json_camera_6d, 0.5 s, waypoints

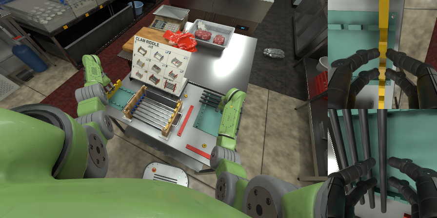R 398 -15 843, 17 17 97, -41 91 -9, 18, tips 18 -17 146, 18 17 147, -18 17 147, -18 -17 147. L -410 -139 897, 0 50 87, -89 -40 22, 6, tips 18 11 146, 18 -11 146, -18 -11 146, -18 11 145. Base. Head 13 60. Camera 783, 0 -50 -87
{"right": {"position": [0.398, -0.015, 0.843], "rotation": [0.894, 0.388, -0.223, -0.415, 0.906, -0.089], "gripper": 0.018, "thumb": [0.018, -0.017, 0.146], "index": [0.018, 0.017, 0.147], "middle": [-0.018, 0.017, 0.147], "ring": [-0.018, -0.017, 0.147]}, "left": {"position": [-0.410, -0.139, 0.897], "rotation": [-0.454, 0.773, -0.443, -0.891, -0.395, 0.224], "gripper": 0.006, "thumb": [0.018, 0.011, 0.146], "index": [0.018, -0.011, 0.146], "middle": [-0.018, -0.011, 0.146], "ring": [-0.018, 0.011, 0.145]}, "base": [0.000, 0.000, 0.000], "head": [0.228, 1.045]}

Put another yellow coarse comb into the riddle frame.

{"right": {"position": [0.398, -0.014, 0.842], "rotation": [0.894, 0.388, -0.223, -0.415, 0.905, -0.088], "gripper": 0.017, "thumb": [0.018, -0.017, 0.146], "index": [0.018, 0.017, 0.147], "middle": [-0.018, 0.017, 0.146], "ring": [-0.018, -0.016, 0.147]}, "left": {"position": [-0.258, -0.119, 0.779], "rotation": [-0.454, 0.773, -0.442, -0.891, -0.395, 0.224], "gripper": 0.000, "thumb": [0.018, -0.003, 0.139], "index": [0.018, 0.010, 0.135], "middle": [-0.018, 0.009, 0.135], "ring": [-0.018, -0.009, 0.135]}, "base": [0.000, 0.000, 0.000], "head": [0.226, 1.042]}
